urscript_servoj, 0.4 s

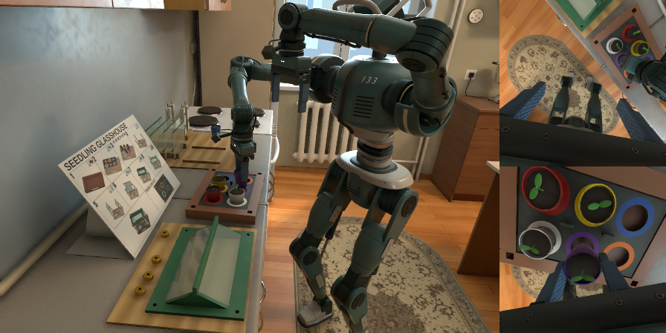R joints 97 32 -111 100 -87 72 76, 455 -124 96, 0 0 -100, -17 -99 0, 50. L joints 126 21 -97 90 -57 97 -111, 414 53 378, 0 0 -100, 0 -100 0, 110. Torso joints 443. Base. Camera 940 757 596, -46 -78 -42, -87 50 2
servoj([1.6931, 0.5586, -1.9325, 1.7435, -1.5165, 1.2635, 1.3297]) # right
rq_move(140) # right
servoj([2.1994, 0.3741, -1.6887, 1.5762, -0.9870, 1.6861, -1.9382]) # left
rq_move(0) # left
set_torso([0.443])
set_base([0.000, 0.000, 0.0000])

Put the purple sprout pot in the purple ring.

servoj([1.6852, 0.5579, -1.9353, 1.7385, -1.5245, 1.2555, 1.3271]) # right
rq_move(151) # right
